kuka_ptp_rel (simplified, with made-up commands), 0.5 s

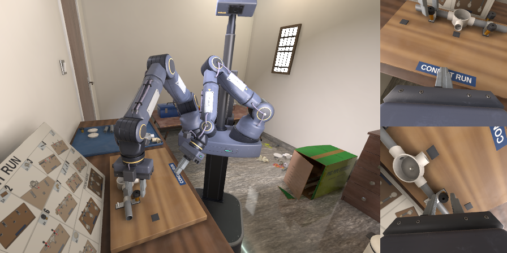R joints -6 53 -14 68 -10 59 -6, 596 -240 61, 0 0 -100, -14 99 0, 33. L joints -81 73 -47 115 -39 -32 64, 414 -149 36, 50 -46 -73, -67 -74 1, 0. Torso joints 533. Base. Camera 1002 16 478, -91 -19 -36, -22 98 4

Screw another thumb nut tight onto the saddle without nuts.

R: PTP_REL {A1 6.93, A2 -0.56, A3 12.79, A4 -0.16, A5 -11.45, A6 1.84, A7 -51.69}
L: GRIP(0.4)
